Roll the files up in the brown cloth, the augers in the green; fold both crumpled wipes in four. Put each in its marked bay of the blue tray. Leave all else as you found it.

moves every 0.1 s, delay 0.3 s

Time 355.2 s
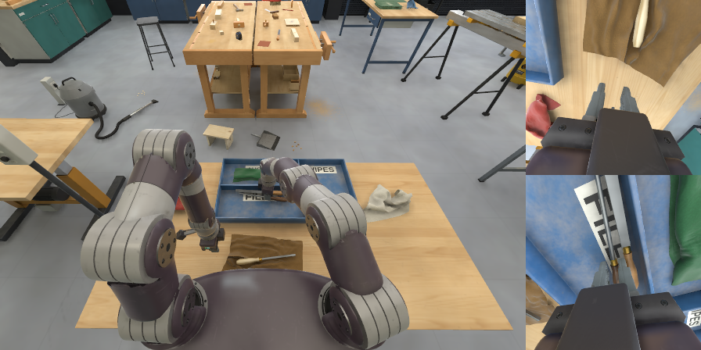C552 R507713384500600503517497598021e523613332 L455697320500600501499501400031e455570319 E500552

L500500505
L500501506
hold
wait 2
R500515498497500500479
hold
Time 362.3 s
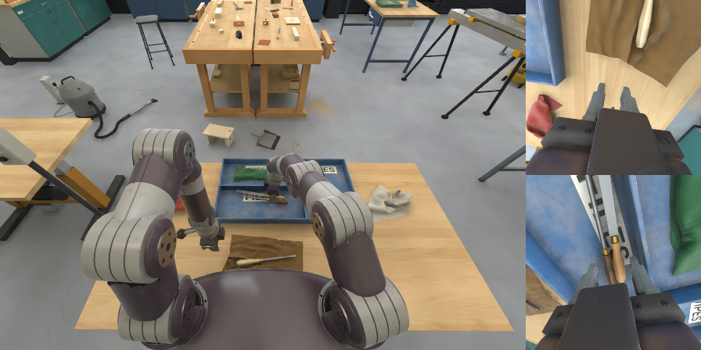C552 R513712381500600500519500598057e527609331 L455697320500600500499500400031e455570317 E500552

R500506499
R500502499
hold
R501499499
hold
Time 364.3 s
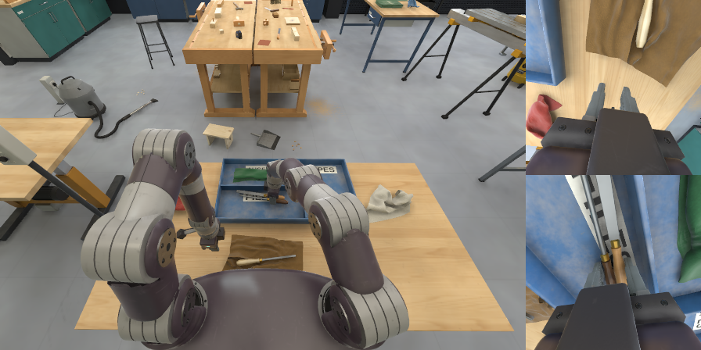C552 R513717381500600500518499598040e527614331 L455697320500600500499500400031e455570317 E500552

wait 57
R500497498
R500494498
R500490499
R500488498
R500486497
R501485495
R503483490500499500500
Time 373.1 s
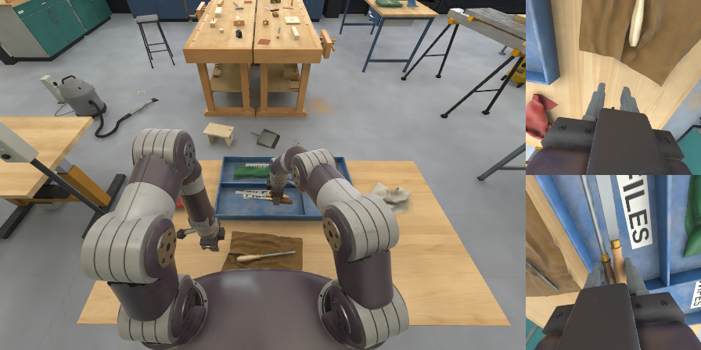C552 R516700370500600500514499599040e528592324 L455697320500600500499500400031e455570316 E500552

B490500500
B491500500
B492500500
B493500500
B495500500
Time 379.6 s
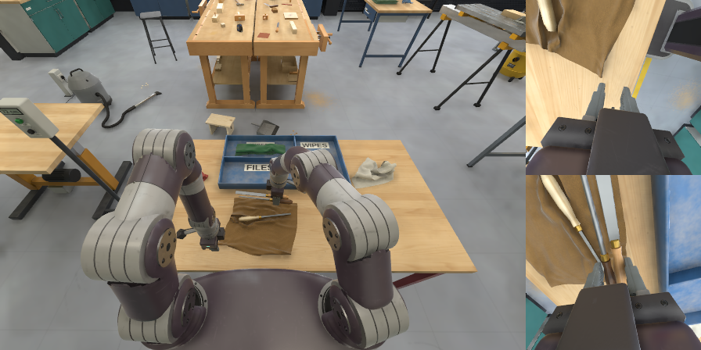C552 R516700371500600501514499599040e528592324 L455697320500600500499500400031e455570316 E500552

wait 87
L503505505
L506513512
L508521519
L510526525
L511527527
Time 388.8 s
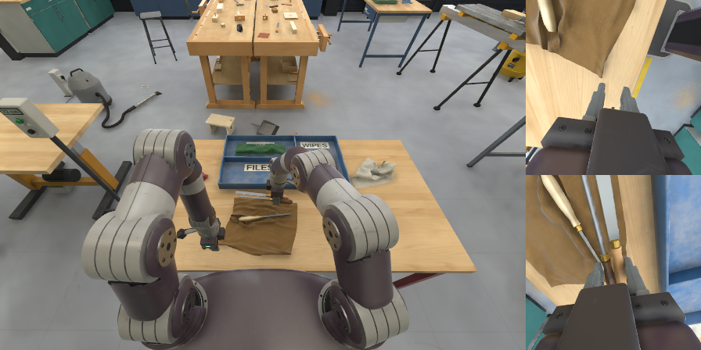C552 R516700371500600501514499599040e528592324 L455698321500600500499500400031e456571318 E500552

L511527526
L508524518
L505520509
L503514504
L502511502
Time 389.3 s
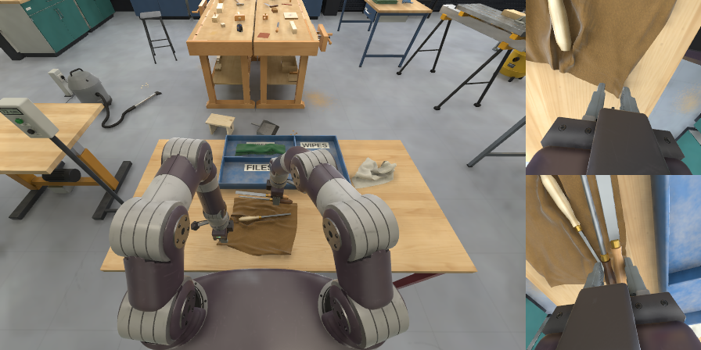C552 R516700370500600501514499599040e528592324 L460710332500600500499500400031e460585326 E500552

L501507501
L500504499
R500499499 L500501499
hold
hold
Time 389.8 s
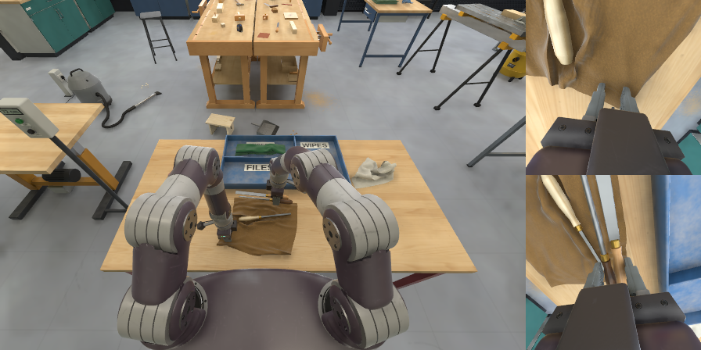C552 R516700370500600501514499599040e528592324 L462720337500600500499500400031e462593329 E500552

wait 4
L501501495
L502501491
L503501485
L504501482
L504501480
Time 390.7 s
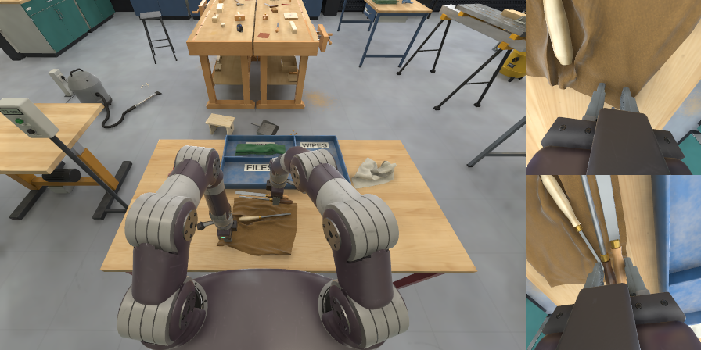C552 R515700371500600501514499599040e528592324 L462720337500600501499501400030e462593329 E500552

L504501480
L505501480
L505501481
L504501484
L503501487
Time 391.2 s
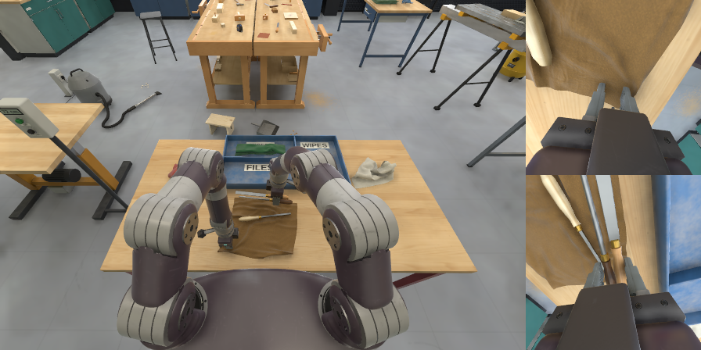C552 R515700370500600501514499599040e528592324 L464720329500600501499501400030e465593327 E500552

L501501492
hold
hold
hold
hold
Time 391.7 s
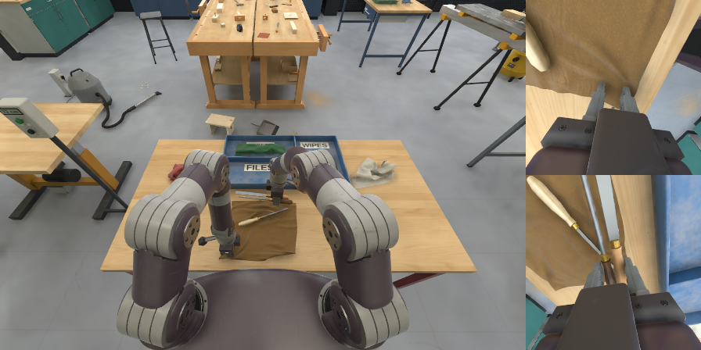C552 R515700371500600501514499599040e528592324 L466720323500600501499501400030e468593326 E500552

hold
L500500497
L500495497
L500489498
L500482500
L502478503
L508479517
L514483531
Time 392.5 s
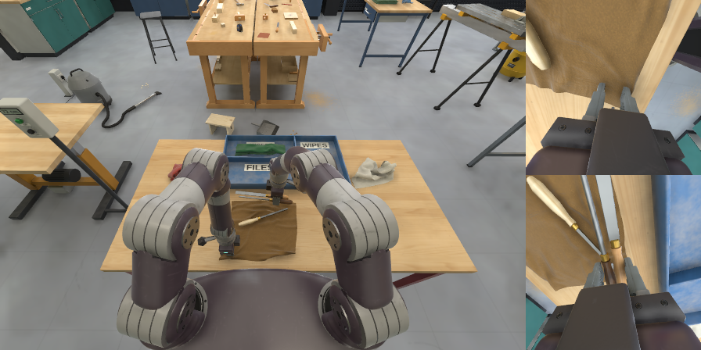C552 R515700370500600500514500599040e528592324 L466718322500600500499500400031e468591325 E500552

L517485538
L517485538
L513487531
L510491521500500500500
L505495510
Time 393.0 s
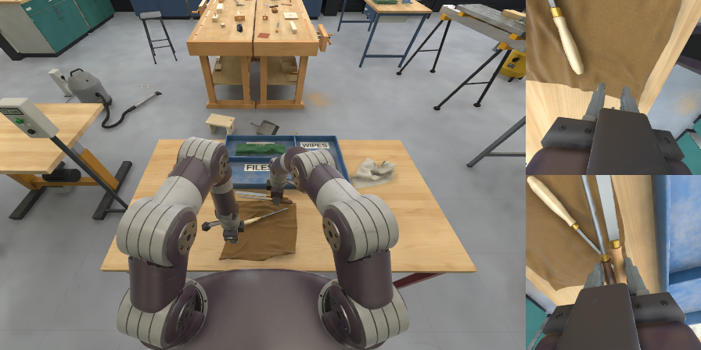C552 R515700371500600501514499599040e528592324 L470709332500600500499500400031e469582324 E500552

hold
L500499499
hold
hold
hold
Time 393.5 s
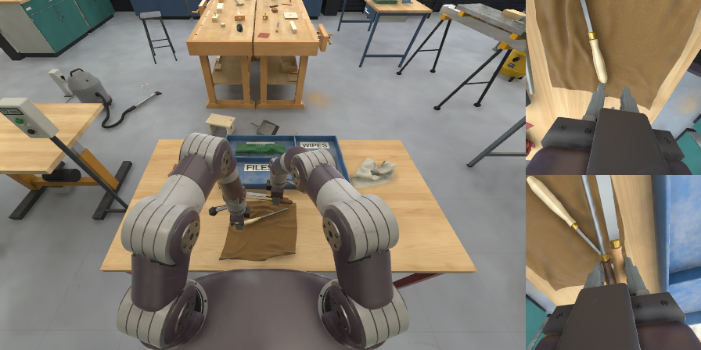C552 R515700370500600501514499599040e528592324 L475704344500600500499500400031e470580324 E500552

L500499498
L500499496
L500499496
hold
hold
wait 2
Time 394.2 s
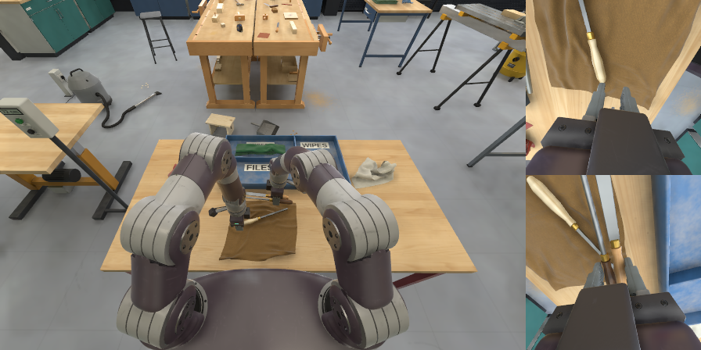C552 R515700370500600501514499599040e528592324 L475704343500600500499500400031e471580324 E500552

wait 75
R500500500 L502501501500497500507
R500502501500499500500 L505503504500493500500
R501504501 L508505508500490500500
R501506501500499500500 L510507510500487500500
R500506502500498500500 L510507511500486500500
R500506502500498500500 L510507511500486500500
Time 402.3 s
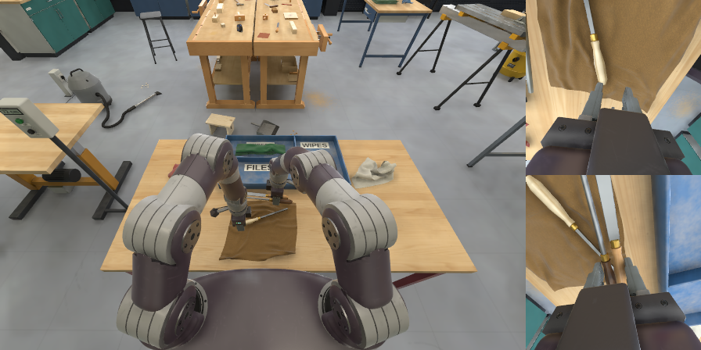C552 R515701371500600500513500599040e528593325 L477705344500600500506500400038e471581324 E500552

R500505502 L510509510501487500500
R500503501500499500500 L509510509501490500500
R500501501 L506512506500495500500
L503513503
L502512501
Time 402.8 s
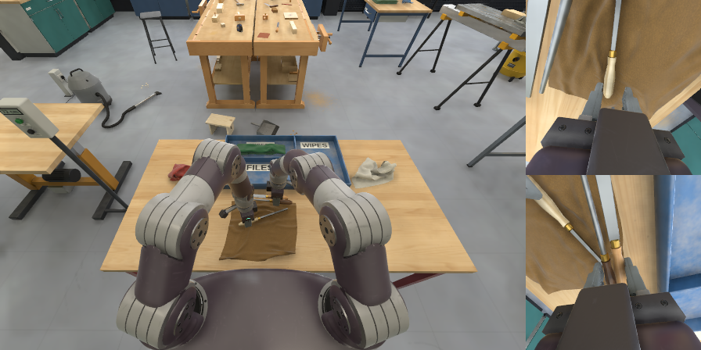C552 R516705372500600500511500599040e528597326 L482710350499600500530500405038e475587327 E500552

L501511499501500499500
L500508499
L499505499
L500502499
hold
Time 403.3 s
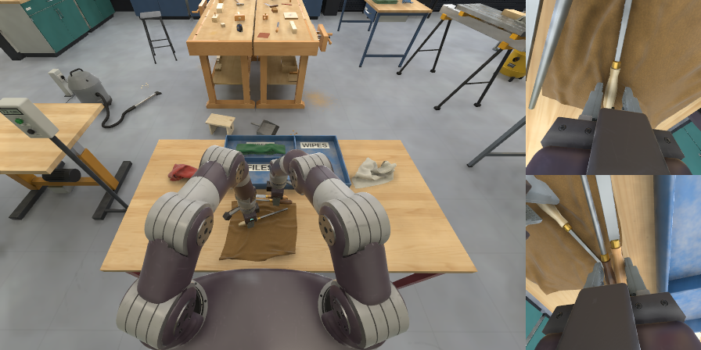C552 R516705373500600500510500599040e528598326 L484717352500600499533500406038e476594329 E500552

hold
hold
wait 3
L500499499500500500493
hold
L500499499500500500493
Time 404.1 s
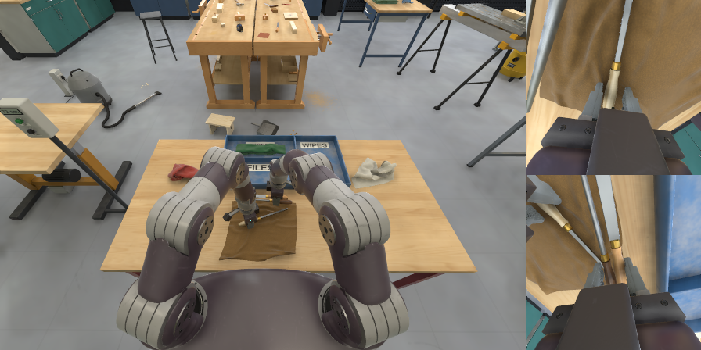C552 R516705373500600500510500599040e528598326 L483718352500600500533500406038e476595329 E500552

hold
L500499500500500500493
hold
L500499499500500500493
hold
